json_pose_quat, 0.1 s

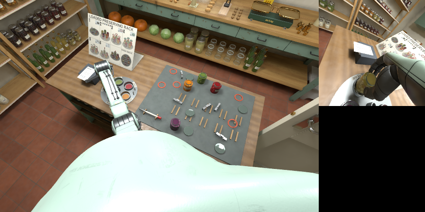R 804 145 94, 2 1 -100, 98 19 2, 50, tips 20 21 148, 31 91 150, 8 90 150, -14 51 67. Head -17 60. Camera 94 -18 869, 48 -14 -87, -29 -96 0
{"arm": {"position": [0.804, 0.145, 0.094], "rotation": [0.004, 0.635, 0.772, 0.013], "gripper": 0.050, "thumb": [0.020, 0.021, 0.148], "index": [0.031, 0.091, 0.150], "middle": [0.008, 0.090, 0.150], "ring": [-0.014, 0.051, 0.067]}, "head": [-0.289, 1.050]}

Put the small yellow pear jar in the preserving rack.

{"arm": {"position": [0.802, 0.143, 0.086], "rotation": [-0.003, 0.635, 0.772, 0.019], "gripper": 0.036, "thumb": [0.021, 0.036, 0.146], "index": [0.030, 0.083, 0.149], "middle": [0.008, 0.083, 0.148]}}
